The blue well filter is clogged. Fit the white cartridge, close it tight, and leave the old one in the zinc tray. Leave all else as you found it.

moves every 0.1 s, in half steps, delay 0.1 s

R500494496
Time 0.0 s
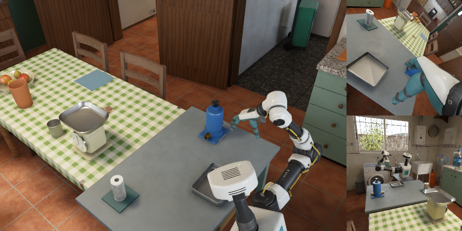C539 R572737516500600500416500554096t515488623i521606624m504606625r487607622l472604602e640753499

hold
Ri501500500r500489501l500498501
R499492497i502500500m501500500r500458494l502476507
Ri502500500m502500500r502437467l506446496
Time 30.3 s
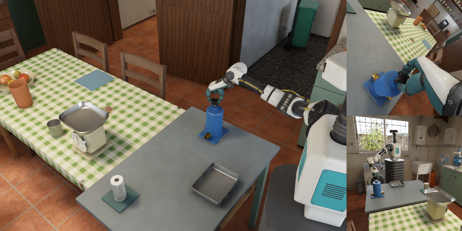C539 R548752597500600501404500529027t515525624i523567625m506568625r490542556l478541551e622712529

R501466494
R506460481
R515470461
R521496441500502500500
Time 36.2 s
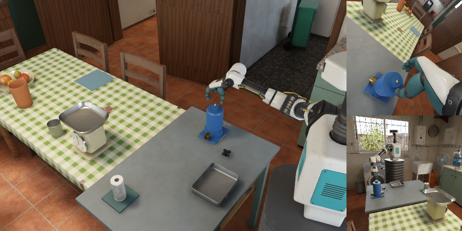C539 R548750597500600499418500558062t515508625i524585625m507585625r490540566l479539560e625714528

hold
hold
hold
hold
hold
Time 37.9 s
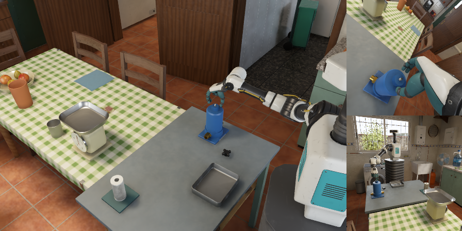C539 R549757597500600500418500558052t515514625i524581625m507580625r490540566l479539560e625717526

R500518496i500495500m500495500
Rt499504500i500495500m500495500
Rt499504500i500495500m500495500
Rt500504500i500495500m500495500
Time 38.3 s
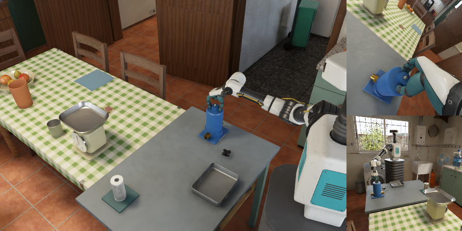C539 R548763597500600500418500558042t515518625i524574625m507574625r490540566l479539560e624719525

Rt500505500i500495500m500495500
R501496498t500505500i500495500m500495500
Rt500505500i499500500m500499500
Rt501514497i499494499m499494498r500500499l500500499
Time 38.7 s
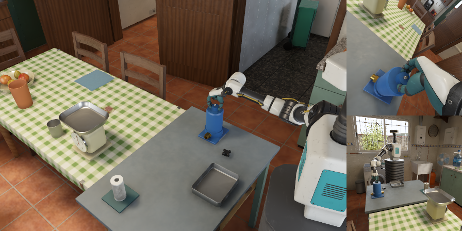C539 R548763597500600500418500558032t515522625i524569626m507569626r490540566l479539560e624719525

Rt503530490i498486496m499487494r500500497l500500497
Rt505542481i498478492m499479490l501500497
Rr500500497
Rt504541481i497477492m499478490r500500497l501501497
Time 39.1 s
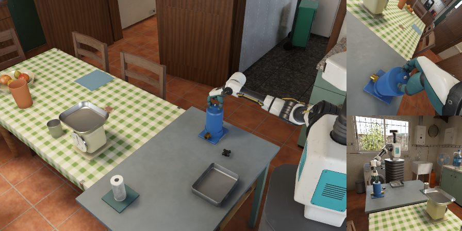C539 R549763597500600500418500558028t516525624i524568625m506568625r490540563l479539557e624719525

Ri496478493
Rr500500497l500500498
R501492498r500501497l500500498
R501474498
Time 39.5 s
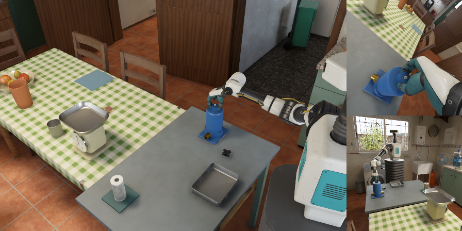C539 R548763596500600500418500558027t515526624i524567625m504568625r490540560l479540554e624719525

R501450498
R501414498r500501498l500501498
R501390498
R501374498
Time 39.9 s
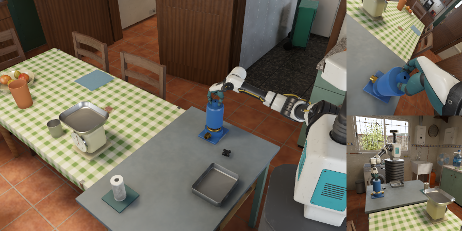C539 R548755596500600500418500558027t516526624i524568625m504568625r490541558l479540553e626716527

R500374496t502540482m501478491r499501499l500501499
R500376496
R500384496
R498402490
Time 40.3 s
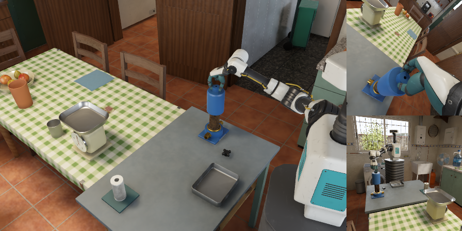C539 R548729597500600500418500558027t515526624i524567625m505568625r490542556l478541551e626706532

R492430477
R475466446
R460498415
R450530398
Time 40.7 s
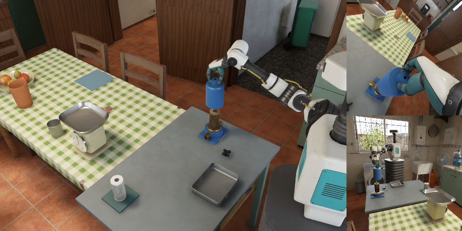C539 R545718590500600500418500558027t515526624i524567625m505568625r490542556l478542551e623704533

R448552397
R451572405
R456586414
R464600426
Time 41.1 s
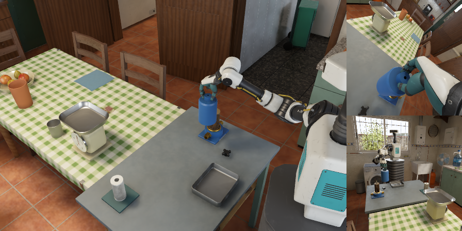C539 R536728573500600501418500558027t515526624i524567625m505568626r490542556l478542551e619717526

R472608438
R479616452
R485620463
R491612476
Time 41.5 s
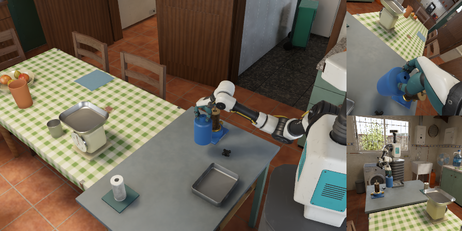C539 R529754559500600500418500558027t515526624i524567625m505568626r490542556l478542551e615733511

R495600487
R499572493
R502544496t502540482i497478492m501477490r500501500
R501516498
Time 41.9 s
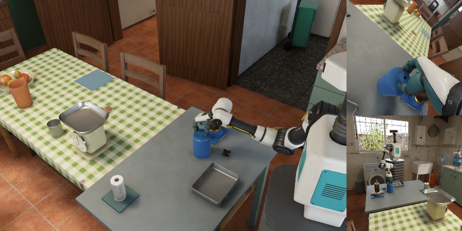C539 R528774557500600500418500558027t515526624i524567625m505568626r490542556l478542551e614740502

hold
R502498496
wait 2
R502500496t502524492i498488496m498487495
Rt500502500i500499500m500499500
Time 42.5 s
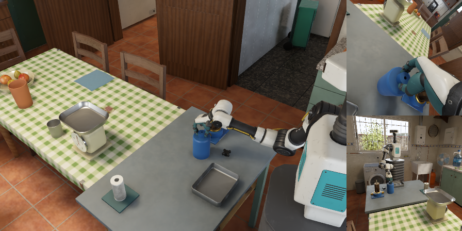C539 R528775557500600500418500558027t513525624i524567625m509569626r490543556l478542551e614741501

Rt500498500i500502500m500502500
Rt500497500i500504500m501504500
Rt501491500i500509500m500508500r500499502l500499501
Rt502489500i499513500m499511500r500498503l500499504
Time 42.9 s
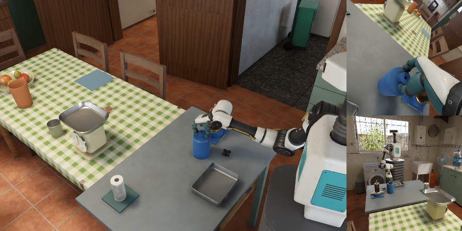C539 R528775557500600500418500558034t512522624i524570625m508572626r490543556l478541551e614741501

Rt502493500i499508500m499511499r500499503l500499503
Rt501498500i500502500m498509499r500499506l501499505
Rt501501500m498505499r500499505
Rm499497500r500500504l500500503
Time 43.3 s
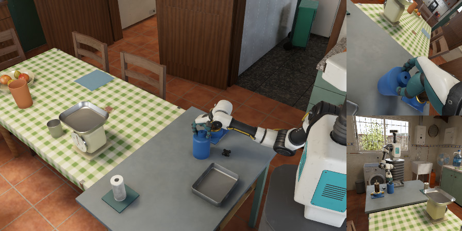C539 R528776557500600500418500558053t514514624i524580625m507584625r490541562l478540556e614741501

Rm500494501r500500502l500500502
Rt500501500i500499500r500500502
Ri500498500l501500501
Rl501500501
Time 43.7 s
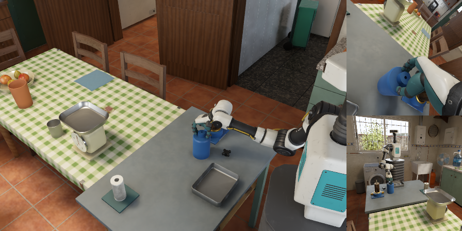C539 R528775557500600500418500558048t515515624i524578625m506579625r490541565l478540559e614741501

Ri499500500m500499500
R501496498t500495500i500506500m500504500
R501480498t500483500i500518500m500519500
R501460498t500482500i500518500m500524499
R503444508m500514500
R511438520m500503500
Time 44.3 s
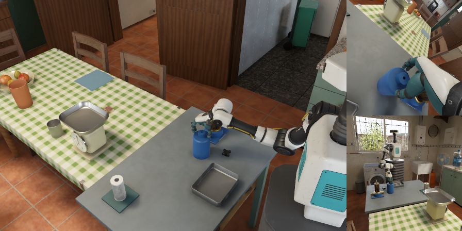C539 R528772557500600500418500558077t515502625i524593626m506595626r490541566l479540559e615740502

R525438548m500497500
R540442574m500498500
R551448594
R555454600
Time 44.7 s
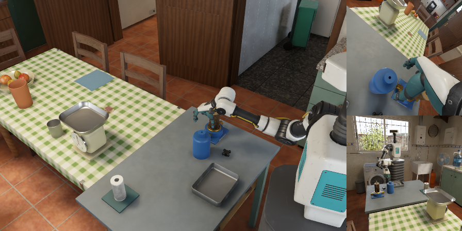C539 R532761566500600500418500558086t515496624i524597626m506598625r490541566l479540559e619733512

R554458602
R552462598
R544468584
R537476566
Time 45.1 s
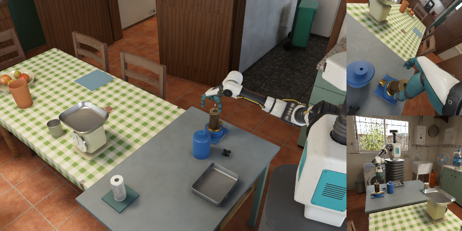C539 R543753587500600500418500558086t515496624i524597626m506597625r490541566l479540559e626719525

R521486537
R510492513
hold
hold
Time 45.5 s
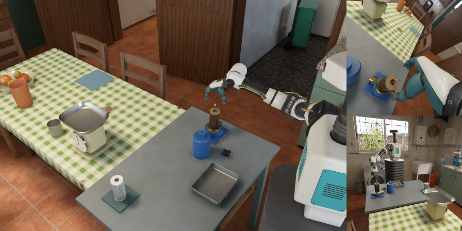C539 R549750597500600500418500558086t515496624i524597626m506597625r490541566l479540559e626714528

hold
hold
hold
R501528498500502500500t500506500i500496500m500495500
R499562497
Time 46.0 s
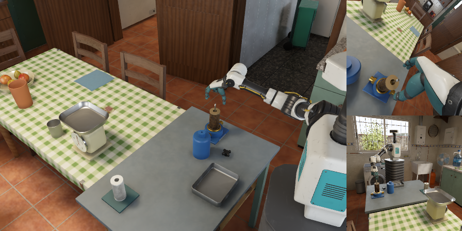C539 R549750597500600500418500558086t515496624i524597626m506597625r490541566l479540559e626714528

R499584497t500505500i500496500m500495500
R499584497t500505500i500496500m500495500
R502568496t500505500i500496500m500495500
R502548496t500505500i500496500m500495500
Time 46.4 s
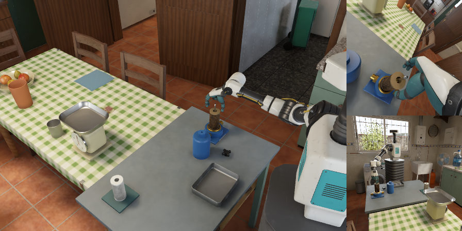C539 R548765597500600500419500558074t515503624i523592626m506591625r490541566l479540559e623720524

R502522496t500505500i500496500m500495500
Rt500505500i500496500m500495500
Rt500504500i500496500m500495500
Rt500504500i500496500m500495500
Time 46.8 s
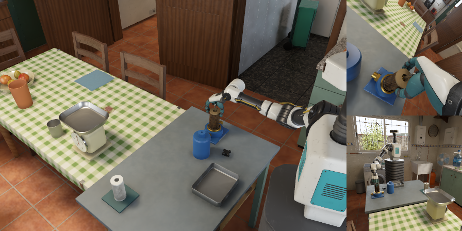C539 R548772597500600500419500559061t515509624i523586626m506585625r490541566l479540559e621722522

Rt500504500i500495500m500495500
Rt500504500i500495500m500495500
Rt500499500i500495500m500499500
Ri500495500
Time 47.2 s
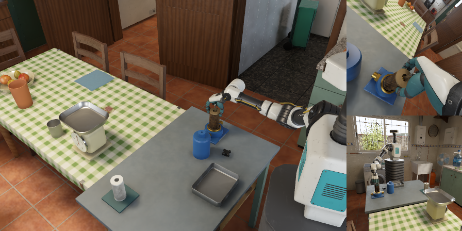C539 R548772597500600500419500559053t515512624i523581626m506580626r490541566l479540559e621722522

Rt501516498i500493499m500492498r500500499l500500499
Rt503534493i499487498m500484496r500500497l500500498
Rt504546486i498480496m499479493l500500497
Rr500500497
Rt504545485i498477495m499476492r500500497l501501498
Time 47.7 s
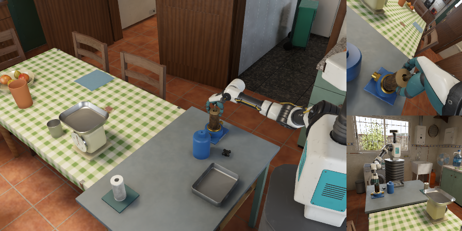C539 R548772597500600500419500559049t515514624i524579625m506579625r490541563l479540557e621722522

Rl501501498
Rt503544485r500500497l501501498
R501484498
R501464498r500501497l500500498
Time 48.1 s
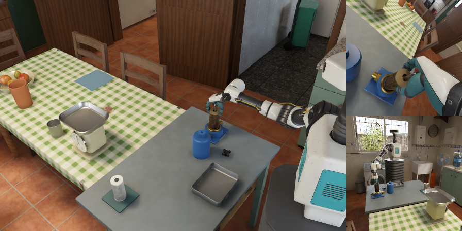C539 R548772597500600500419500559049t516515624i524578625m505578625r490541560l479541554e621722522

R501436498
R502410496r500501498l500500498
R502392496
R502386496r500501498l500501499
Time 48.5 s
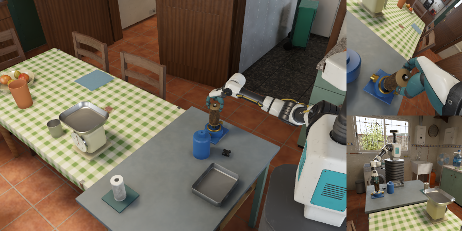C539 R548762597500600500419500559049t515515624i524578625m505578625r490542558l479541552e624719525

R501388498
R499388497
R498394495500498500500
R498408490500496500500
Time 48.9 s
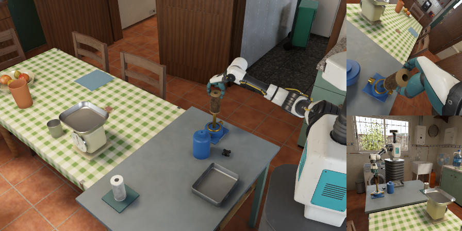C539 R548739597500600500419500558049t515515624i524578625m505578625r490542556l478542551e627710530

R492430468500492500500
R484460436500486500500
R475488407500476500500
R472510388500468500500
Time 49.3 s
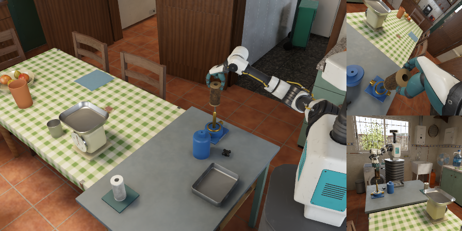C539 R546726591500600501416500554049t515515624i524578625m505578625r490542556l478542551e628704533

R469524380498462499500
R469532380498458499500
R470538381497454501500
R473542384499452502500
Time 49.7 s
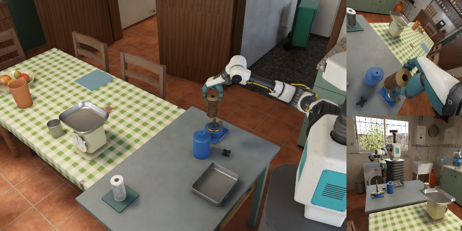C539 R540730568501600501405500531049t515515624i524578625m505578625r490542556l478542551e634706531

R473546384498452499500
R475550385498450499500
R477552386500450500500
R482556386500452500500
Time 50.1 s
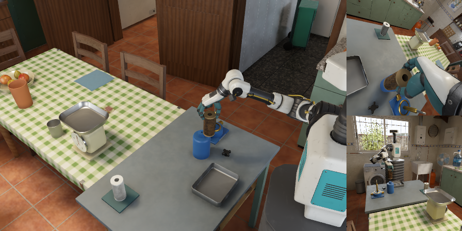C539 R535740545500600500400500498049t515515624i524578625m505578625r490542556l478542551e631718525

R485558387498454499500
R488560391498456499500
R496564392500458500500
R506570398500464500500
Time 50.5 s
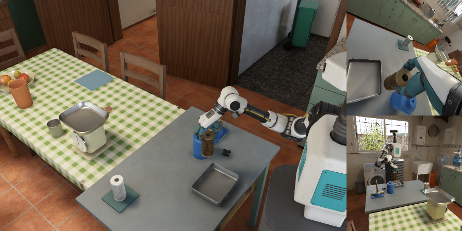C539 R532753522500600500406500465049t515515624i524578625m505578625r490542556l478542551e623734511

R519568415500470500500t502544485m501476493r499501500
R531558442500478500500
R529540467500488500500
R517518486
